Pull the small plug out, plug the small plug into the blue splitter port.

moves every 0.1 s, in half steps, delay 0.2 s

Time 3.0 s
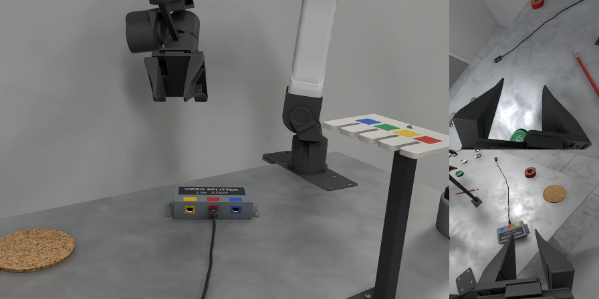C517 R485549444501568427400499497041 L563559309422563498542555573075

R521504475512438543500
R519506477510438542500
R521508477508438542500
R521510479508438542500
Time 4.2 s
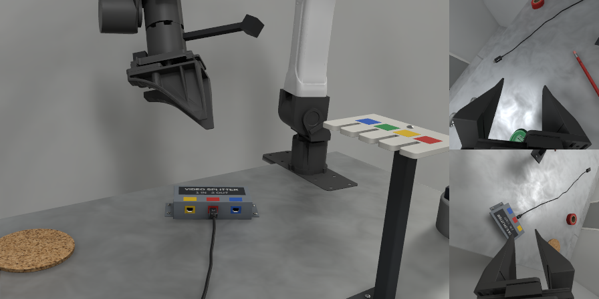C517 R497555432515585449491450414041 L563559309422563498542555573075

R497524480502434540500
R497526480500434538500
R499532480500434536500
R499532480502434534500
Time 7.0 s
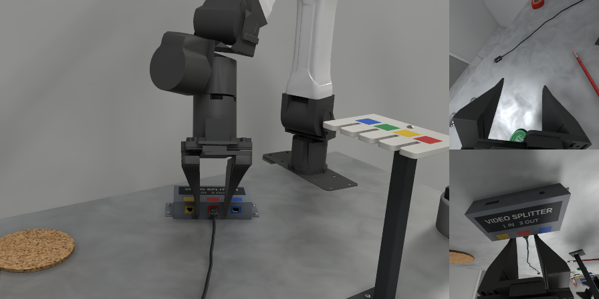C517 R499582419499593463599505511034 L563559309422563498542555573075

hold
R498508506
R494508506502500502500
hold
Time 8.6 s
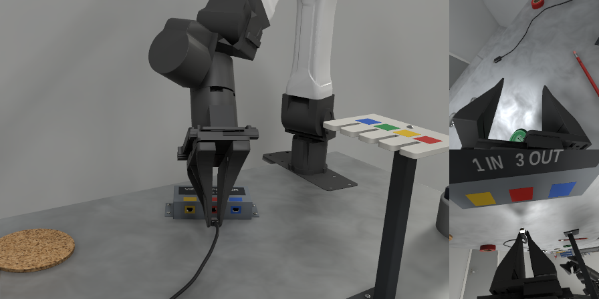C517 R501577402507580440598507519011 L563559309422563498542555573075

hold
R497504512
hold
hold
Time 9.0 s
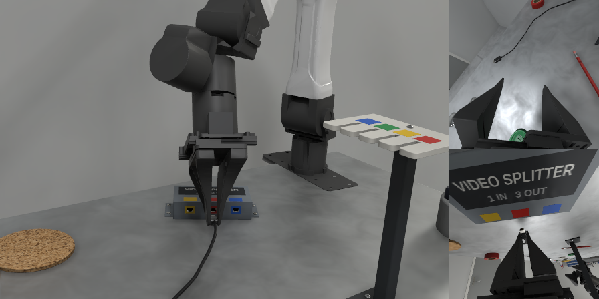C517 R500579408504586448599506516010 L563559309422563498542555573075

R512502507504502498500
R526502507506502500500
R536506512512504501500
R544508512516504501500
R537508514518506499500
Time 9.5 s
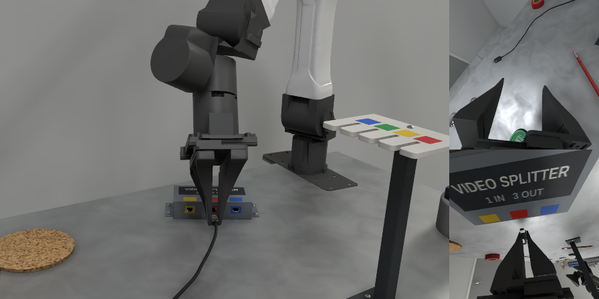C517 R501579408503586449599505515010 L563559309422563498542555573075

R529510515520506499500
R517508517518506501500
R509504512512504501500
R501500514
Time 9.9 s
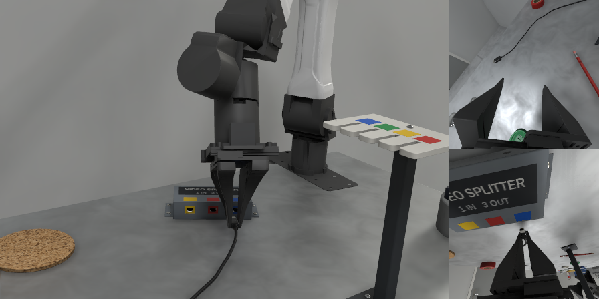C517 R508581410502591459599504513010 L563559309422563498542555573075

R497498520
R497498522
R497500522
R499500518
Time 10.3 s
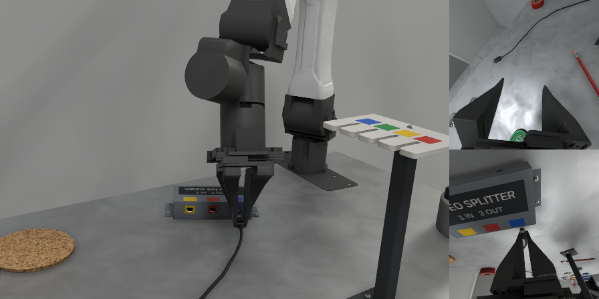C517 R509582412501593463599503511010 L563559309422563498542555573075

R501500516
hold
hold
hold
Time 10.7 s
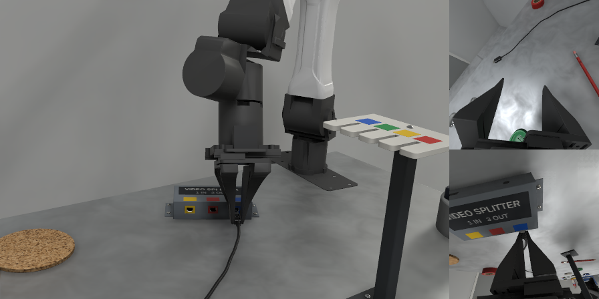C517 R508582415501593463599504511010 L563559309422563498542555573075

R504500510
R503498514498500498500
R503498516
R503498516
R503498514
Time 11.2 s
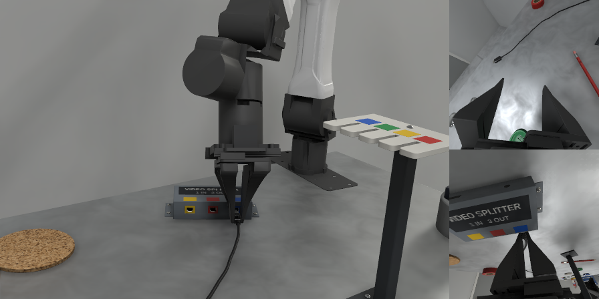C517 R508582416501593463599504511010 L563559309422563498542555573075

R505500518
R508506538510502496500
R514512557518504495500
R513512559520504495500
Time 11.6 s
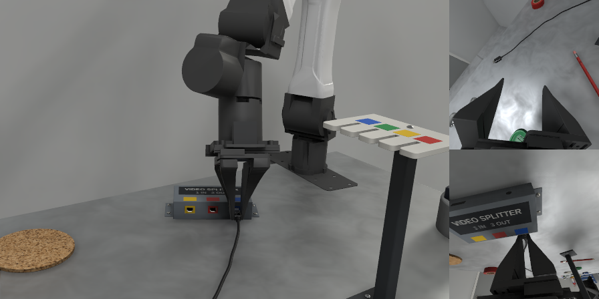C517 R508582417501592462599504511010 L563559309422563498542555573075

R514512555
R514512553520504495500
hold
R513514561524504495500
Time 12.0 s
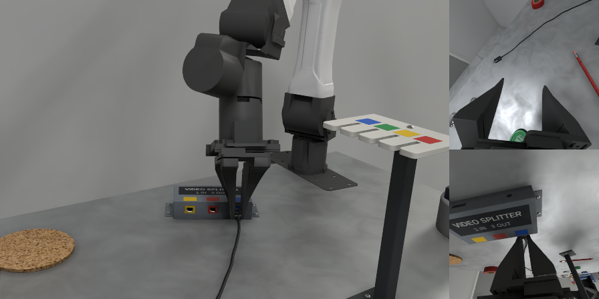C517 R508582418501593462599504511010 L563559309422563498542555573075

R516516597540508494500
R520518639558512495500
R524514685578514493500
R528506723594514492500
R529496756610516495500
R530484780622516497500
R531478794628516498500
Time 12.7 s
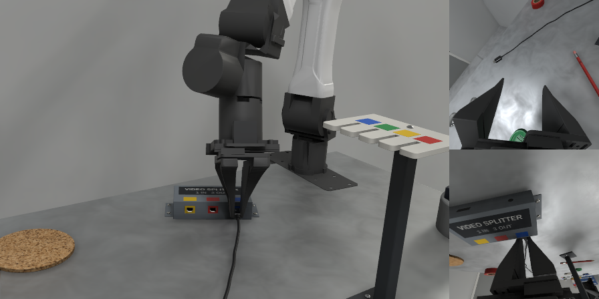C517 R508582421500594465599503510010 L563559309422563498542555573075

R531478790626516498500
R522494725598514498500
R512508647562512499500
R503504562526506499500
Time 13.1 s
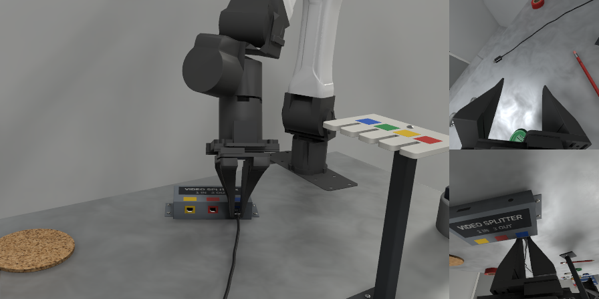C517 R508582421500594466599503510010 L563559309422563498542555573075

R496494490494500500500
R495490470486496499500
R496490466484496501500
R497494486494498502500
R496498504500500500500
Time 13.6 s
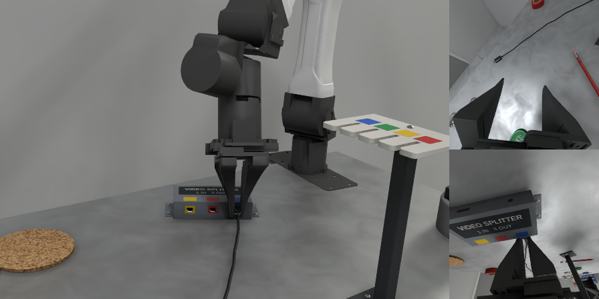C517 R508582419501593463599503510010 L563559309422563498542555573075

R498498506502500500500
R498498506
hold
hold
R498498504502500500528
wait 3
R498490502
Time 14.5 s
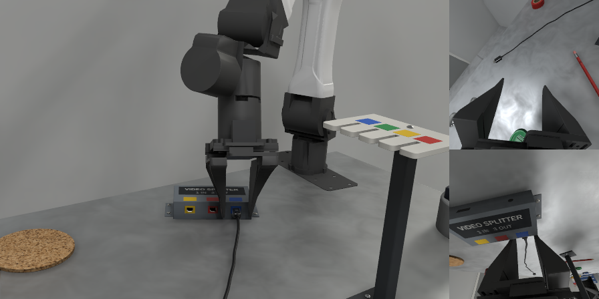C517 R508582419501593463599503510038 L563559309422563498542555573075

R500476496
R501456488500500500500
R501434476
R503420468
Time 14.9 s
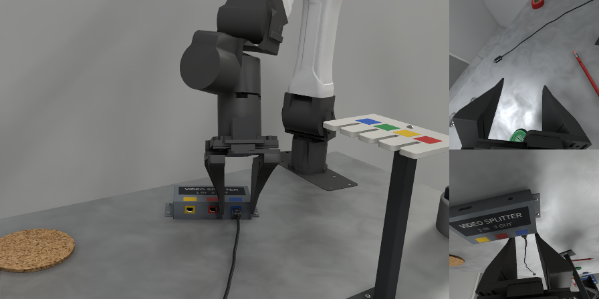C517 R508580419502593464599502510038 L563559309422563498542555573075

R508416462
R507424466
R505444474
R503468484
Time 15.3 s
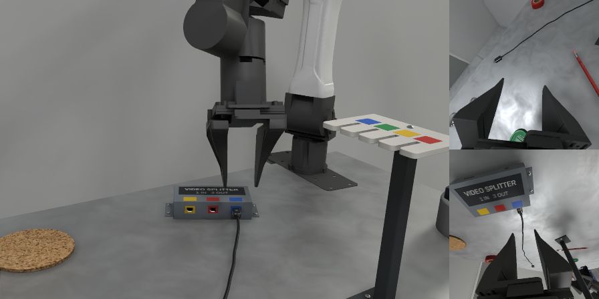C517 R509567413501593463599503511038 L563559309422563498542555573075

hold
hold
hold
hold
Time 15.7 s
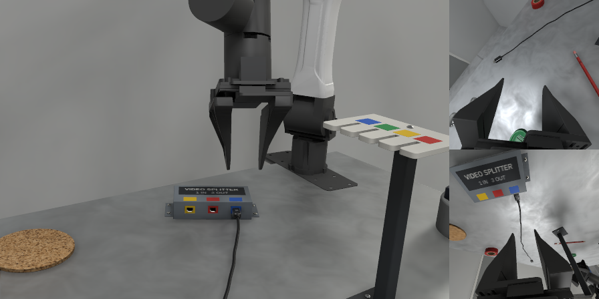C517 R509561411501593462599503511038 L563559309422563498542555573075

hold
hold
hold
hold
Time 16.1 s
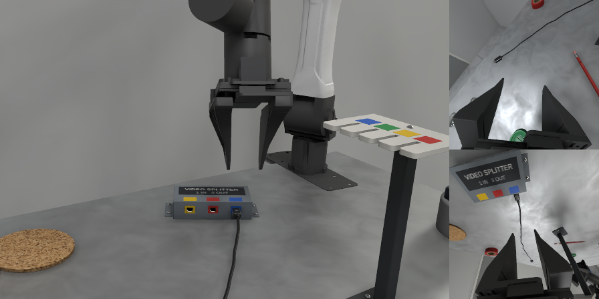C517 R509561411501593462599503511038 L563559309422563498542555573075

hold
hold
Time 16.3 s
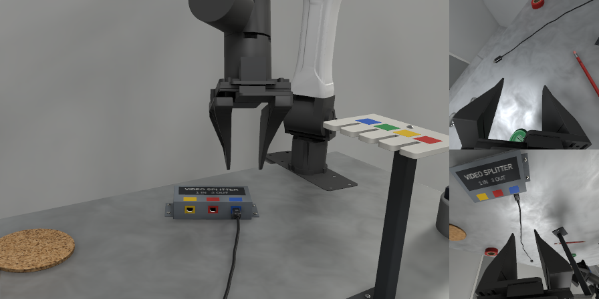C517 R509561411501593462599503511038 L563559309422563498542555573075

hold
hold
hold
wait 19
R500498498
done
